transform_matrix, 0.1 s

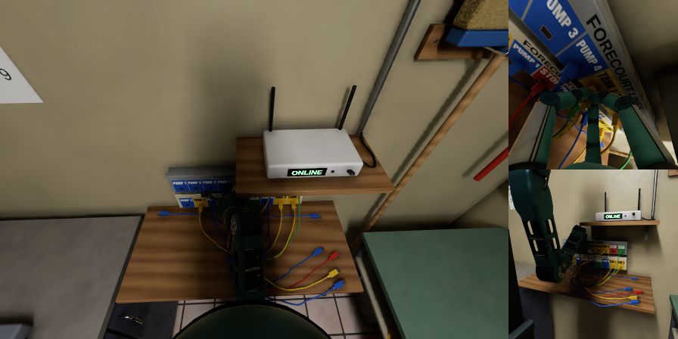R 575 40 1069, 90 -14 -42, 7 -89 45, 5, tips 0 -15 151, 1 1 149, -14 8 150. Base. Camera 107 -2 1678, 69 -2 -73, -3 -100 0
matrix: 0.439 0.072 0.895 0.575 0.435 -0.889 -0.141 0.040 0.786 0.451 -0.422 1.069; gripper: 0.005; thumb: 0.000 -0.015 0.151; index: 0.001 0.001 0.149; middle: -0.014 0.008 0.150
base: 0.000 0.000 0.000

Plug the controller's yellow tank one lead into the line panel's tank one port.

matrix: 0.440 0.071 0.895 0.577 0.434 -0.890 -0.142 0.040 0.786 0.451 -0.422 1.068; gripper: 0.002; thumb: 0.000 0.001 0.142; index: -0.017 -0.009 0.135; middle: 0.006 -0.004 0.138
